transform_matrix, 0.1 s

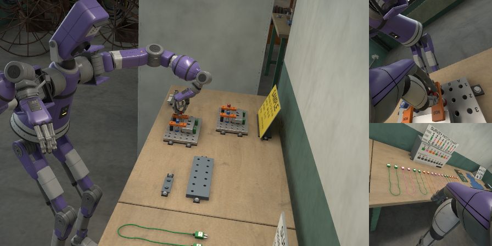R 375 -406 318, 0 0 -100, 92 -38 0, 96, tips 15 -12 123, 21 106 124, 4 106 125, -13 107 122. L 435 425 92, 0 0 -100, 82 57 0, 8, tips 16 -35 124, 24 -57 125, 6 -59 126, -10 -43 56. Base. Camera 1193 -1091 954, -38 79 -48, 88 47 7
right matrix: 0.382 0.924 0.002 0.375 0.924 -0.382 0.003 -0.406 0.004 0.001 -1.000 0.318; gripper: 0.096; thumb: 0.015 -0.012 0.123; index: 0.021 0.106 0.124; middle: 0.004 0.106 0.125; ring: -0.013 0.107 0.122
left matrix: -0.574 0.819 0.000 0.435 0.819 0.574 -0.002 0.425 -0.002 -0.001 -1.000 0.092; gripper: 0.008; thumb: 0.016 -0.035 0.124; index: 0.024 -0.057 0.125; middle: 0.006 -0.059 0.126; ring: -0.010 -0.043 0.056
base: 0.000 0.000 0.000

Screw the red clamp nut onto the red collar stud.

right matrix: 0.382 0.924 0.002 0.375 0.924 -0.382 0.004 -0.406 0.004 0.001 -1.000 0.318
left matrix: -0.183 0.983 0.000 0.436 0.983 0.183 -0.002 0.425 -0.002 -0.001 -1.000 0.091; gripper: 0.000; thumb: 0.013 -0.048 0.119; index: 0.023 -0.051 0.123; middle: 0.006 -0.051 0.122
